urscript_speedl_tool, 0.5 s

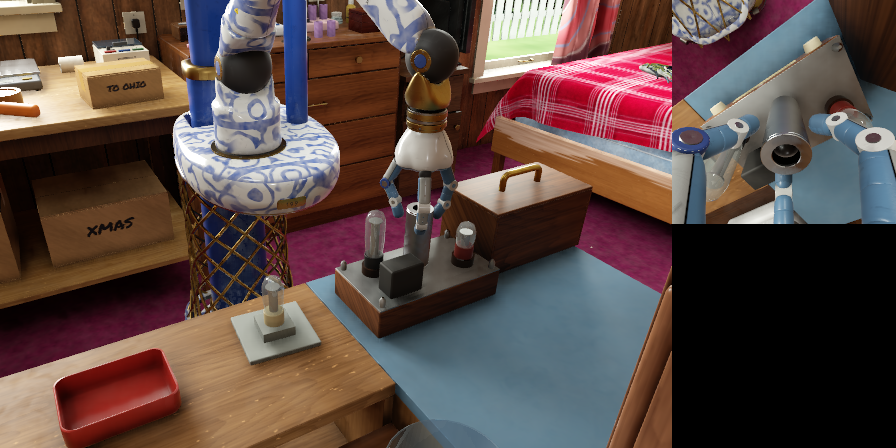R 139 423 799, 1 100 0, 84 -1 -54, 54, tips 0 -35 147, 30 17 147, -31 18 147. Base. Camera 563, 1 48 88, 100 -1 0

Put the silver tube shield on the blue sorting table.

speedl(in_tool([0.000, 0.000, 0.009, 0.00, 0.00, 0.00]), a=5)
rq_move(208)
set_thumb([0.000, 0.016, 0.000])
set_index([-0.017, -0.009, 0.000])
set_middle([0.013, -0.007, 0.000])
set_base([0.000, 0.000, 0.000])
